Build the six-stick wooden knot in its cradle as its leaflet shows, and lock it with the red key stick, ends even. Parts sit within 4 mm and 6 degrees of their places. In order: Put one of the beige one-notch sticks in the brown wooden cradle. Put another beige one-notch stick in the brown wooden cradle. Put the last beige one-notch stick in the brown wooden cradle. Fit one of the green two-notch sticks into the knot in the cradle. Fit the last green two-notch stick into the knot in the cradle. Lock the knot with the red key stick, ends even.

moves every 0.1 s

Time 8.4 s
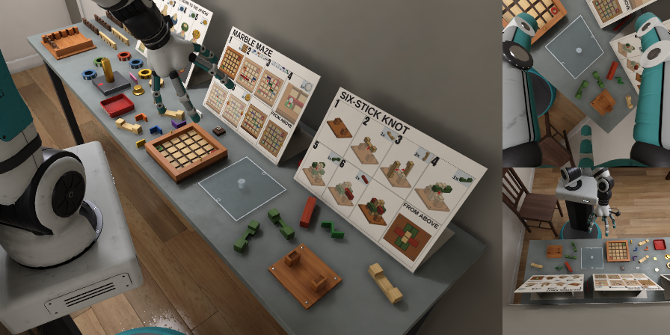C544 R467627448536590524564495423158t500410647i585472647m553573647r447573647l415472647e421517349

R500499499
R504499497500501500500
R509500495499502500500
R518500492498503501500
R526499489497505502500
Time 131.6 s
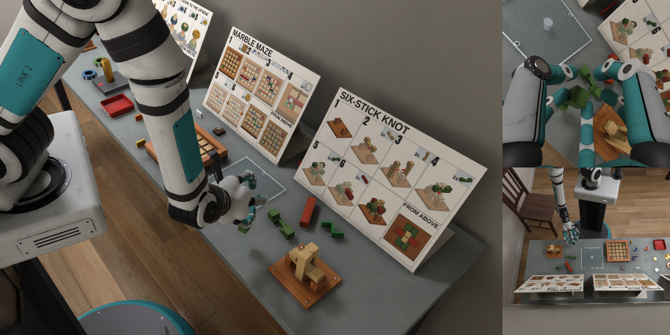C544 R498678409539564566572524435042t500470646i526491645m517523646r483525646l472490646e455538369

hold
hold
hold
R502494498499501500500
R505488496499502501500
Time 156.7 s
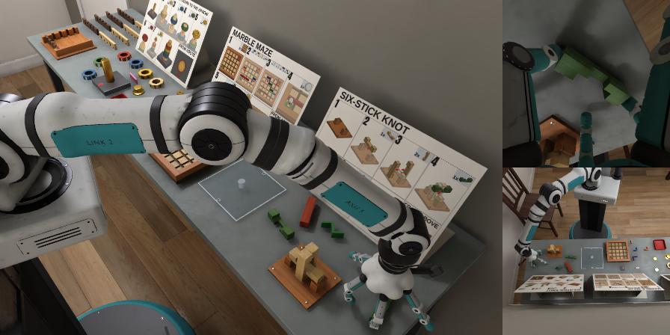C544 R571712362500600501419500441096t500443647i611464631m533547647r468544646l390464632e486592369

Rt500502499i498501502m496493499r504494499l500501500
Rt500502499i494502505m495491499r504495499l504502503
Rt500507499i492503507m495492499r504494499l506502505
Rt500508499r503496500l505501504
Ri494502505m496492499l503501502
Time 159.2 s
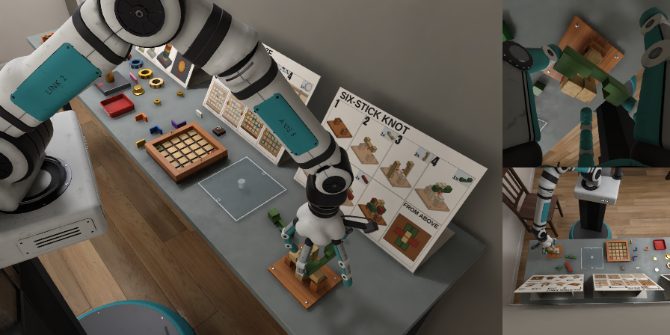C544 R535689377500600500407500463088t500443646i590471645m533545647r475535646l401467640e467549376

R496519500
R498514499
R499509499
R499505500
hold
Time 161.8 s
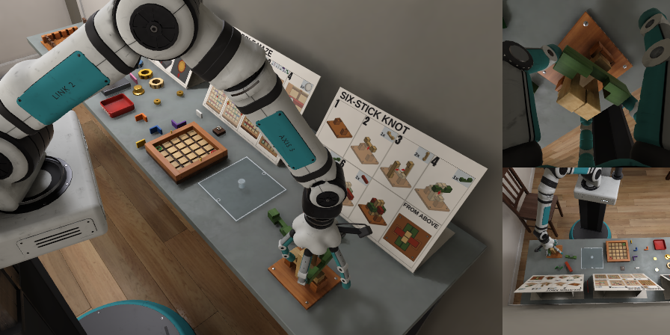C544 R534696379501600503413502450088t500443646i589471645m534544647r475535646l400468640e470553376

R496499502
R497499500
R498499499500502500500
R498499499500505500500
R499499500500506500500
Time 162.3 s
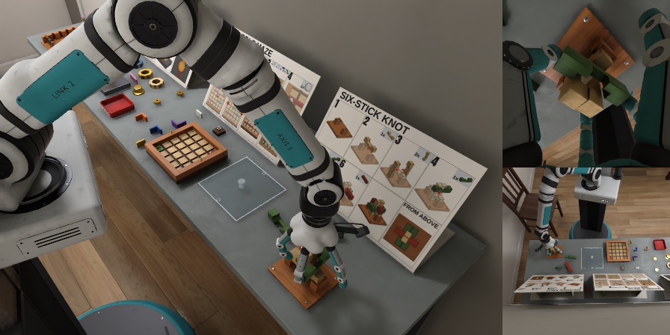C544 R533696379500600502411501454088t500443646i589471645m533545647r475535646l400468640e470553376

R499499501500507500500
R498499502500507500500
R498499503500505500500
R499499502500503500500
hold
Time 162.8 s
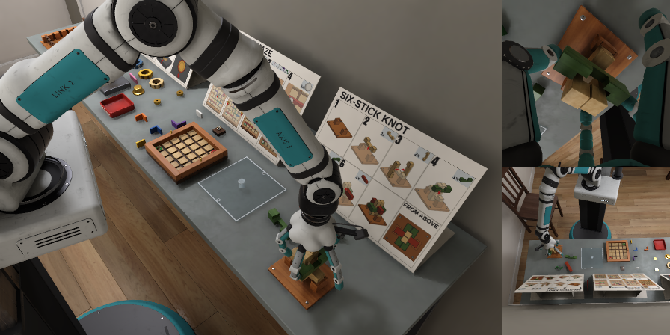C544 R533696380500600502407501463088t500443646i589471645m533545647r475535646l400468640e470553377

hold
R498499501
R497500502500500499500
R496501503499500499500
R496502504
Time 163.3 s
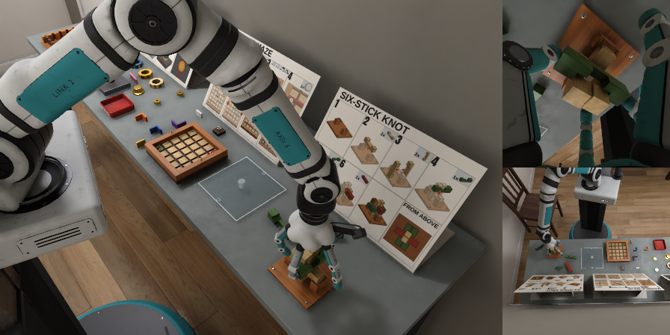C544 R532696381501600502407501463088t500443646i589471645m533545647r475535646l400468640e469552378

R497504503
R498506500
R499505499
R500502499
hold
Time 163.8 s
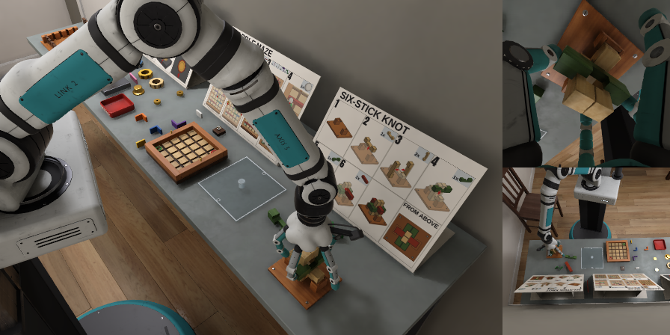C544 R531699382501600501407501463088t500443646i589471645m533545647r475535646l400468640e471554378

R499500500
hold
hold
R499500499
R499501499
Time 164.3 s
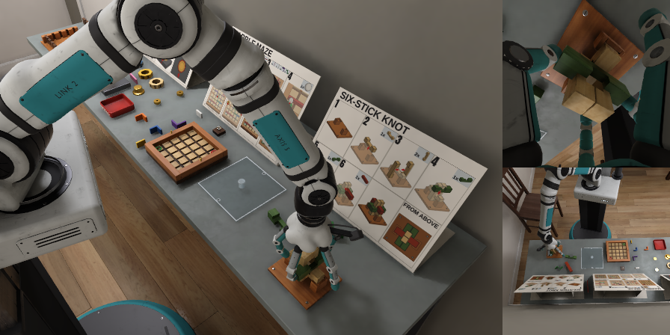C544 R531699382501600501407501463088t500443646i589471645m533545647r475535646l400468640e471554378

R499502499499500499500
R499503500
R498502500499500499500
R499501499
hold
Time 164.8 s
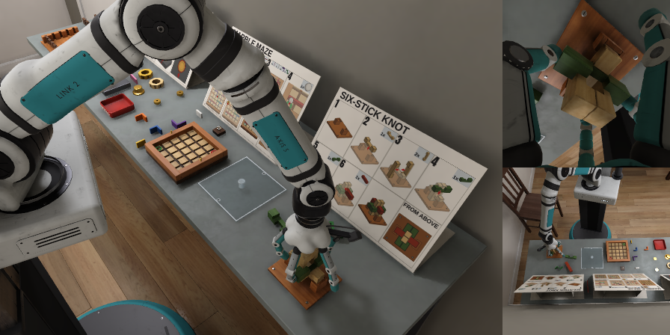C544 R531701382502600500407502463088t500443646i589471645m533545647r475535646l400468640e471555379

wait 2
R499499500t500503500m498495500
Rt500499500m500500501
Rm500501500r500501500
Rr499501500
Rt500499500m501500499r499502500
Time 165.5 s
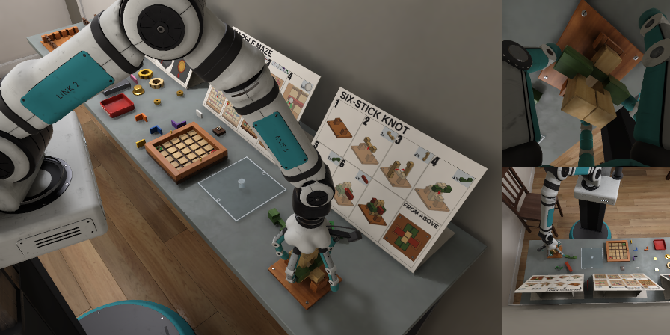C544 R531701382502600500407502463090t500441646i589471645m534546647r475536646l400468640e471555379

Rm501501500r498502500
Rt500495500i502500499m504504500r497504500l499500499
Rt500492500i512496494m505506500r492510501l494498495
Rt500490500i513496492m506508500r489515501l491497493
Rt500494500i513496492m503506500r490514501l491497493
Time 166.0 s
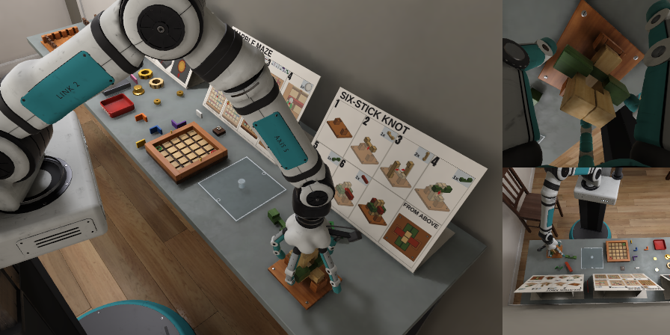C544 R531701382502600500407502463108t500434647i598468641m538552647r467545647l399467639e471555379

Rt500498500i512496491m501503500
Rt500501500i510497492l493498494
R499497499t500502500i508497493l494498495
R499494499
R499488500
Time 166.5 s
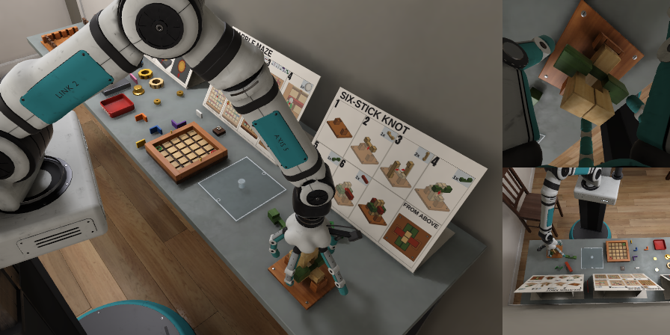C544 R531700381502600500407502463118t500433646i611464630m539555647r461554647l389464631e471554379

R499480500l498499498
R499472500
R499467499
R499470499
R499478500
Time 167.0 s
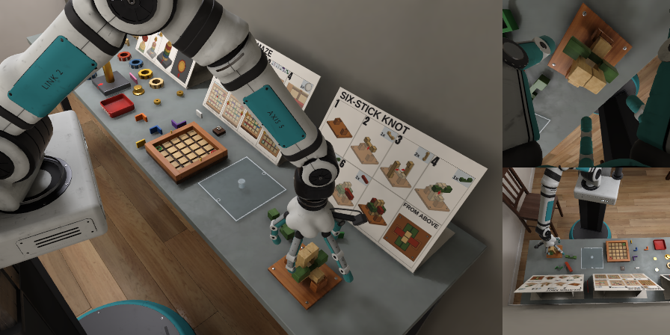C544 R531686381503600500407502463118t500433646i612463629m539555647r461554647l387463629e463545378

R500487500
hold
hold
hold
Rt500499500i499501501m501501500r499502500l502501501
Rt500493502i493503506m504505501r495506501l508503507
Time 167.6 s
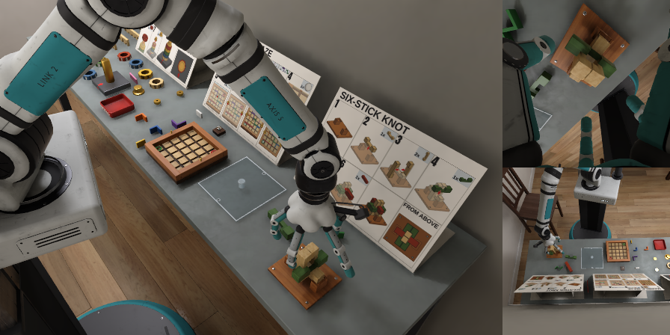C544 R531682381502600500407502463119t500432647i612464630m540555647r461555647l389464630e462544378

Rt500488502i484506512m509512501r491512501l517506512
Rt500484501i477507515m511515500r488516500l522507515
Rt500486499i480506512m509513499r491513499l520506512
Rt500489499i487504507
Rt500494499
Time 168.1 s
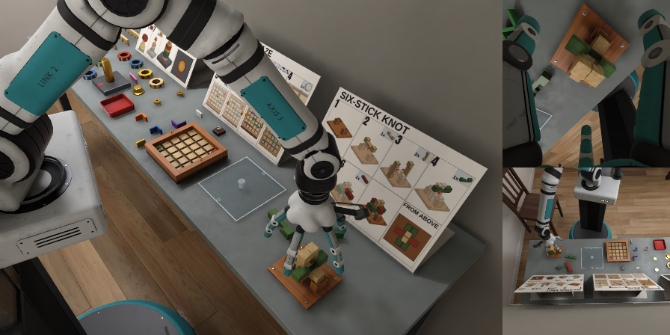C544 R531683381502600500407502463158t500411647i587472646m553573647r447573647l413471646e462544378

hold
hold
R498498501500499500500t500504500i496501500m498497500r502497500l504502500
R497497504500496500500t500508500i493502500m496494500r504494500l507503500
R497496507501493501500t500510500i491503500m494492500r505492500l509503500
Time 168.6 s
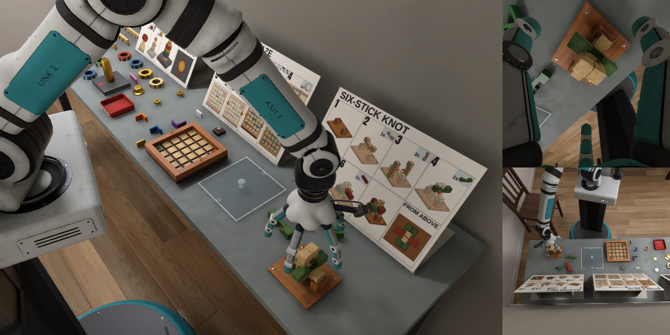C544 R531682383502600500409502459153t500416647i581474647m550569647r451568647l420474647e462543379

R496495509503490501500t500510499i490503499m494491499r506492499l510503499
R495494512504487501500t500508499i490503499m494491499r506492499l510503499
R494493515504484501500t500506500i490504500m494492500r506492500l510503500
R494494516504483501500t500505500i490504500m494492500r506492500l509503500
R494495515504484501500t500506500i489504500m494491500r506491500l510503500
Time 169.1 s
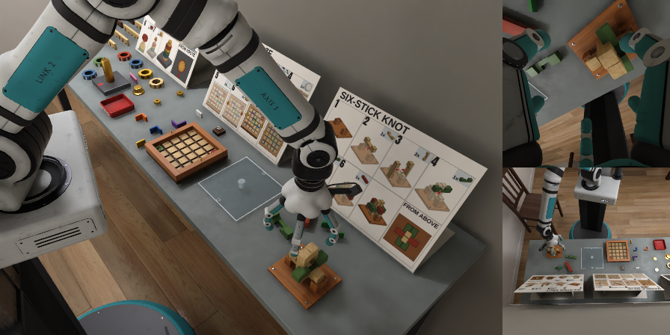C544 R528679391499600507423503436124t500428647i565479646m540556647r460556647l434479647e460542380

R494496515505484501500t500507500i489503500m493491500r507491500l511503500
R494496515505483501500t500508500i489503500m493490500r507491500l511504500
R494497515505483500500t500508500i489503500m493490500r507491500l511504500
R494498515506484500500t500508500i489504500m493490500r507490500l511504500
R494499515506484500500t500508500i489504500m493491500r507490500l511504500
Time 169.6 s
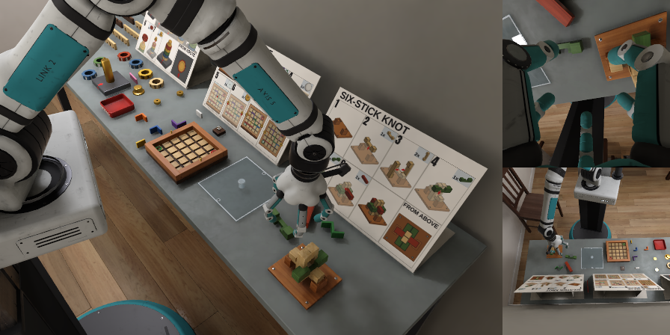C544 R525678400494599515447510416093t500440647i549484646m530541647r470542647l450484647e459541382

R494499515506484500500t500509500i489504500m493491500r507490500l511504500
R494499514506484500500t500509500i495501500m497496500r503496500l505501500
R493500514506484499500t500510500i495501500m497496500r503496500l505501500
R493501515506484499500t500510500i497501500r502497500l504501500
R493502515507484499500t500501500i498501500r501498500l502501500
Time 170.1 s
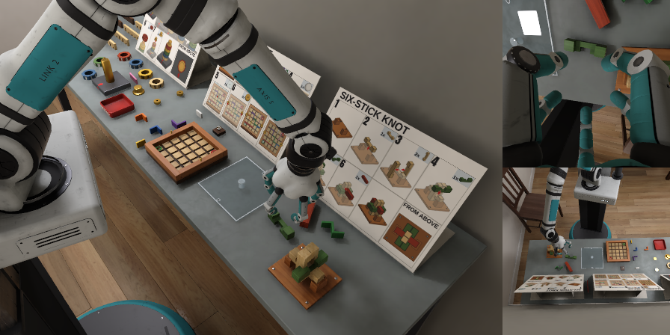C544 R521678408489597523475520405070t500454647i540487646m525534647r475534647l460487647e460542384

R494502514507484499500t500506498i490504497m494491497r507491497l511504497
R494502513507484499500t500502500i499500500m500499500r500499500l501500500
R493504514508485499500t500505500
R492505514508485499500t500502500i498500500m499499500r501499500l502500500
R493506514508484498500t500502500i502499500m501502500r499502500l498499500
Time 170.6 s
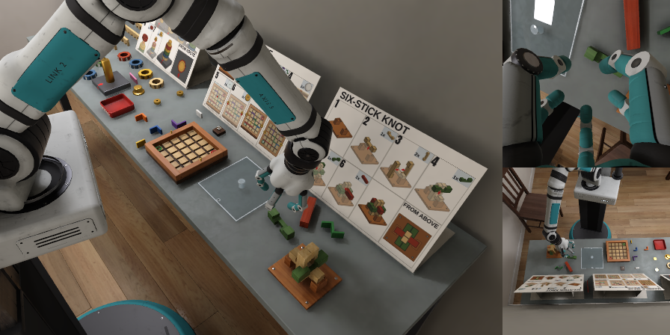C544 R518681417483593532505534406063t500458646i536488646m523531646r477531646l464488646e462545385

R493507514508484498500i502500500
R493508514508485498500i503499501
R494509514509486497500
R493512514509486497500
R493514513509486498500
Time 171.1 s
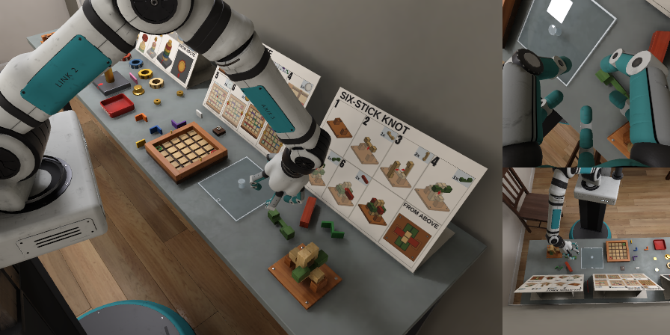C544 R514687425477588541532547418065t500459646i539487647m524533646r476533646l461487646e467550388

R494514512508488498500
R496512509506491498500
R497509506504494499500
R497506504503496499500
R499502502
